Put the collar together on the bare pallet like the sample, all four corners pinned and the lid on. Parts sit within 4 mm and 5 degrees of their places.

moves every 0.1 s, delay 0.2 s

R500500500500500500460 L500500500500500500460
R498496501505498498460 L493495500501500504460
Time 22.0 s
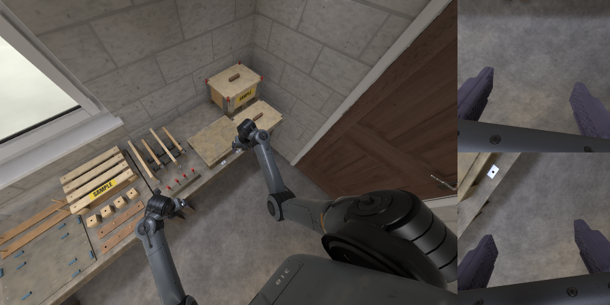C563 R519695354500600500600500505094e549649273 L435704275501600503586497551094e467650194 E459562

R494490502512494496460 L484488499503501511460
R490484503519489494500 L473479497506502519500
R486479505525485492460 L466472497508502524500
R484477505527484491472 L464470498508503525463
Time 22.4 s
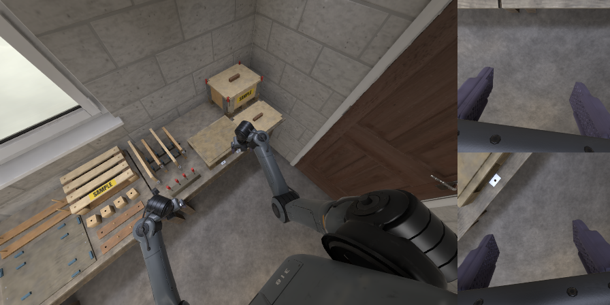C563 R518693355503600509599496509091e554650272 L432702275493600506586503551094e463651191 E459562

R486480505524485492500 L469473498508504521500
R488482505521486493500 L473476497507504517500
R489483505520486494500 L475477497506504515500
R492486506516487496500 L479480499506504512500
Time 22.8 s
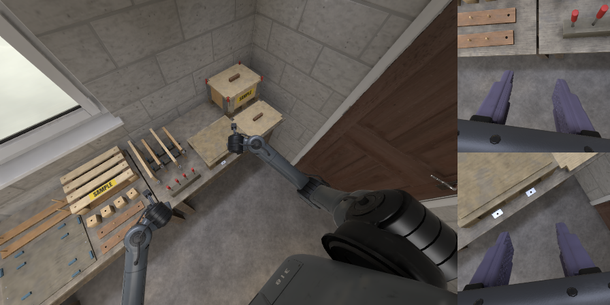C563 R511683357509586551592474528048e579646284 L416688273456588520582530548048e436646177 E459562

R495489507511489498500 L484485498505503508500
R495490506508489499500 L487488497503503506500
R496490506508489499500 L487487499503504506500
R496491505508489499500 L487487499504504506500
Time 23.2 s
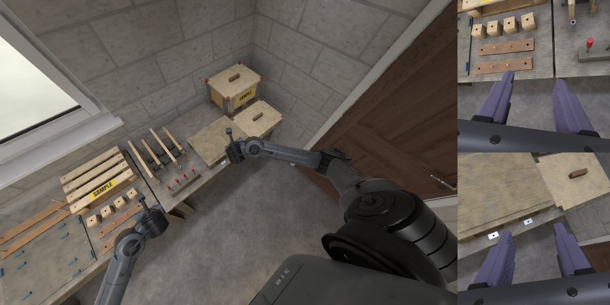C563 R507677359502572570584461538048e592628306 L407680272443577529579540547048e417633172 E459562

R495492504508490499500e502459527 L487487498504504506500
R497489505505484500500e511454522 L484482495505506506500
R501481505499471504500e534443511 L475472491507511506500e464442477
R503473502493464507500e550441497 L470466486508516503500e472440456
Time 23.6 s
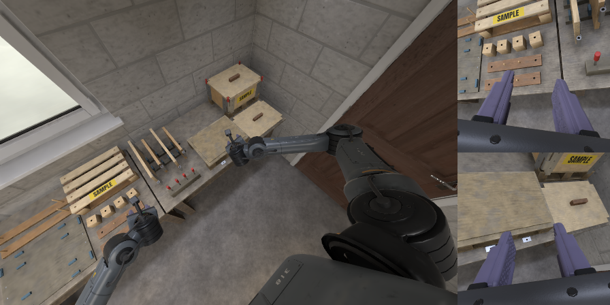C563 R505673361492564577578456544048e595610319 L402675271439571536578544545048e405621170 E459562

R503469492487464508500 L473467480507519497500e487451442
R503465484482465508500 L478469477506520492500e498457440
R503459480479467507500 L482469474505520487500e504454442
R503456477480470506500 L485470468503521482500
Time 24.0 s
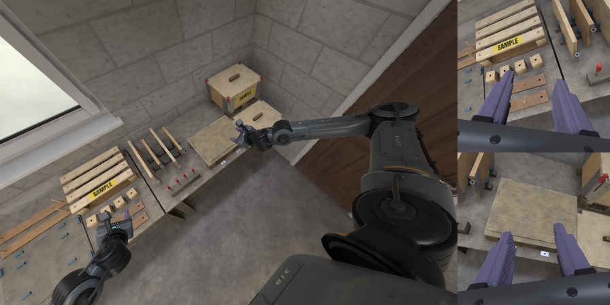C563 R506660361449568553547470583048e612586320 L389660264450564558586541529048e394597153 E459562

R502464480484477504500 L486471462501520479500
R503475486489484503500 L488474462500517479500
R501488492494492501500 L491480470499512483500
R500497498498497500500 L494486480499508488500
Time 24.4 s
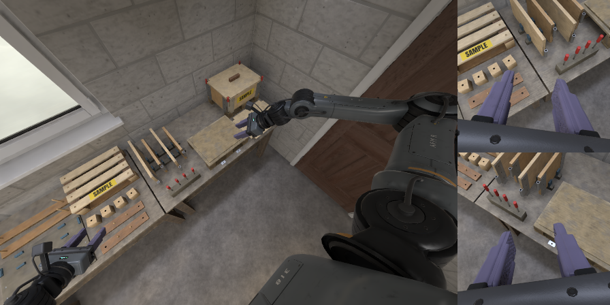C563 R507643352430571511512496599048e621574314 L383647249487569571599515503048e398578130 E459562

L497494490499504494500
R500500500
hold
hold
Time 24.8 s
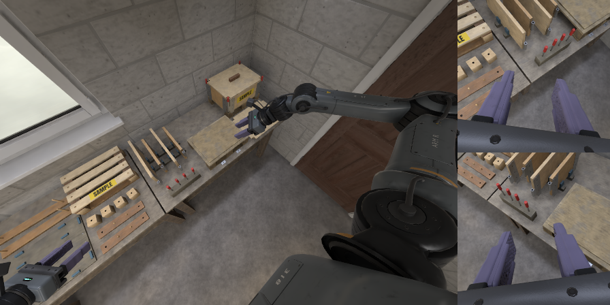C563 R507642351429571505507500600048e622573314 L381641241505571571600500493048e401573123 E459562

B500499501
B501495507
B504488518
B507480531
B509473542
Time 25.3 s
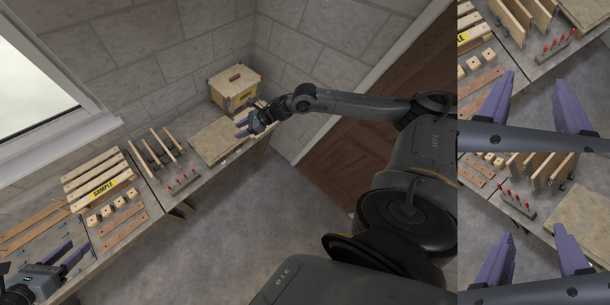C563 R508642351429571505507500600048e622573314 L381642241505571570600500493048e401573123 E459562

B511466552
B514461561
B516457567
B517454572
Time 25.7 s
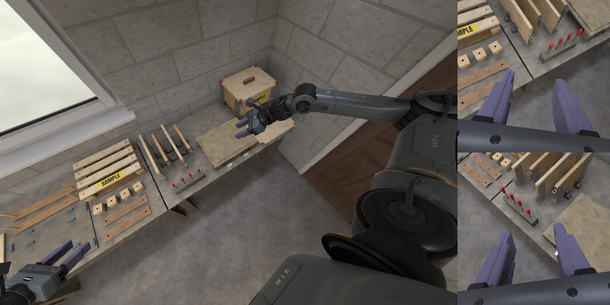C563 R507642351429571505507500600048e622573314 L381642241505571570600500493048e401573123 E459562

B518452574
B518452575
B517453574
B516455570
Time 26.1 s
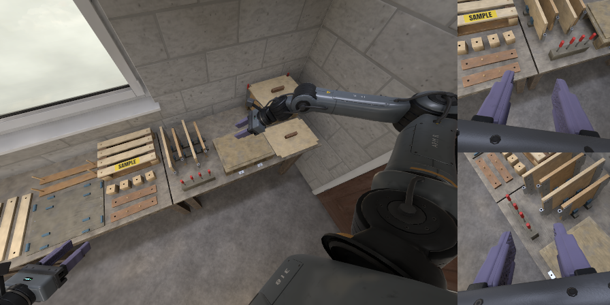C563 R508642351430571505507500600048e621573314 L381642241505571571600500493048e401573123 E459562

B515458565
B513463557
B511469548
B508476538
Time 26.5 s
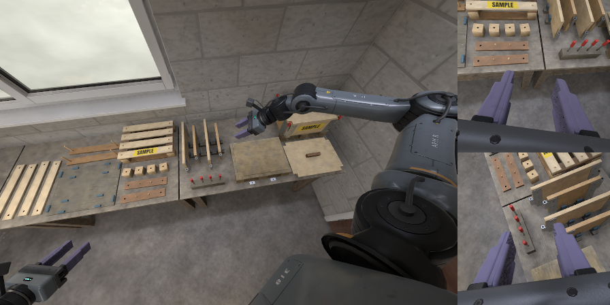C563 R508641351430571505507500600048e621573314 L381642242505571571600500493048e401573123 E459562

B506483527
B503491515
hold
hold
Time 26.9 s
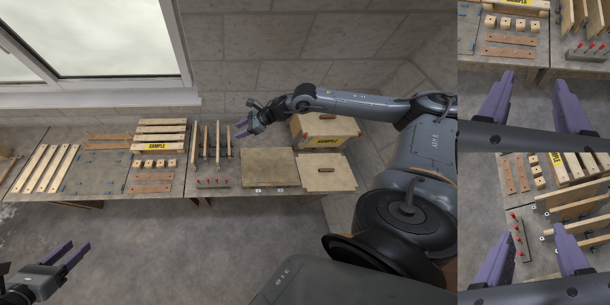C563 R508641351430571505507500600048e621573314 L381642241505571571600500493048e401573123 E459562

hold
hold
hold
hold
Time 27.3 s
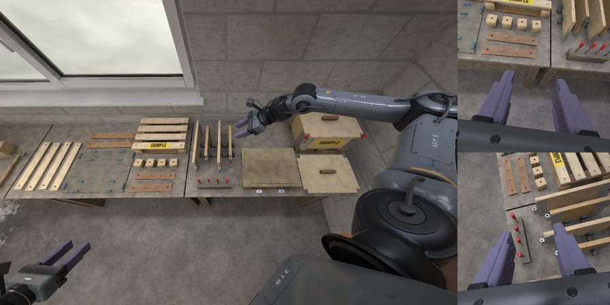C563 R508641351429571505507500600048e621573314 L381642241505571570600500493048e401573123 E459562

R500503500 L500503500
R500508500e500508500 L500508500e500508500
R500514500e500515500 L500514500e500515500
R500518500e500519500 L500518500e500519500
R500522500e500520500 L500522500e500520500
R500524500e499521500 L500525500e500521501
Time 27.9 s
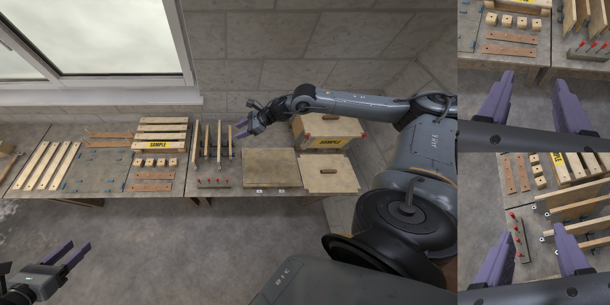C563 R508642351430571505507500600048e621573314 L381642241505571570600500493048e401573124 E459562

R500522500e500520500 L500522500e500520500
R500519500e500519500 L500519500e500519500
R500520500e500519500 L500519500e500519500
R500519500e500519500 L500519500e500519500
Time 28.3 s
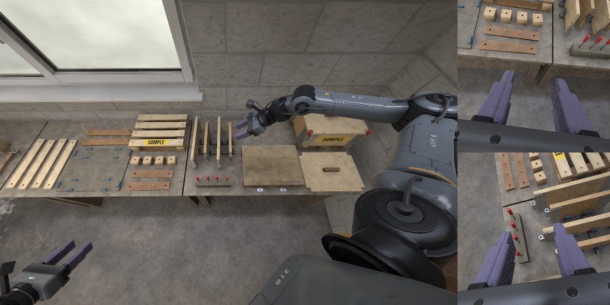C563 R508643351430571505507500600048e621574314 L381644241505571570600500493048e401573124 E459562

R500517500e500519500 L500517500e500519500
R500518500e500519500 L500518500e500519500
R500519500e500519500 L500519500e500519500
R500519500e500519500 L500519500e500519500
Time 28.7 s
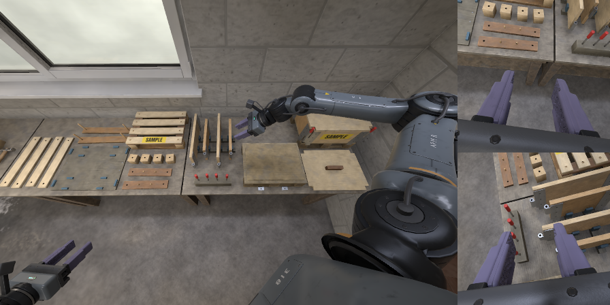C563 R508643351429571505507500600048e621573314 L381643241505571571600500493048e401573124 E459562

R500519500e500519500 L500520500e500519500
R500519500e500519500 L500519500e500519500
R500518500e500519500 L500518500e500519500
R500518500e500519500 L500518500e500519500
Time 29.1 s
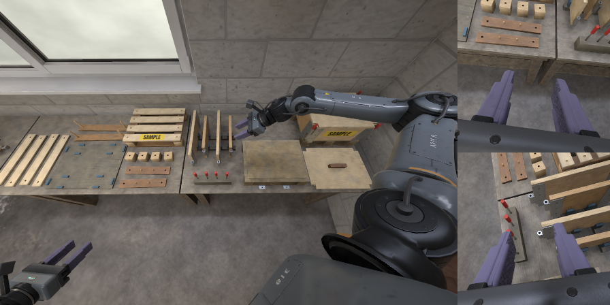C563 R508643351429571505507500600048e621574314 L381644241505571570600500493048e401573124 E459562

R500519500e500519500 L500518500e500519500
R500519500e500519500 L500519500e500519500
R500516500e500518500 L500517500e500518499
R500511500e501516499 L500512500e501516499
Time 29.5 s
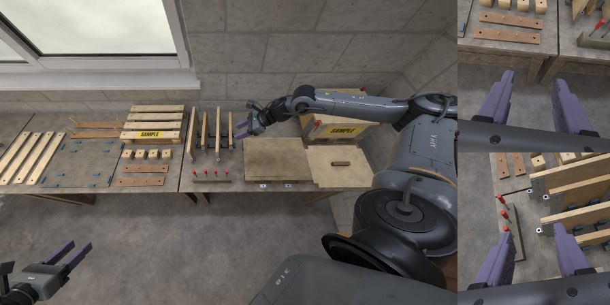C563 R508643351430571505507500600048e621574314 L381643241505571571600500493048e401573124 E459562

R500505500 Le501509499
L500501500
hold
hold
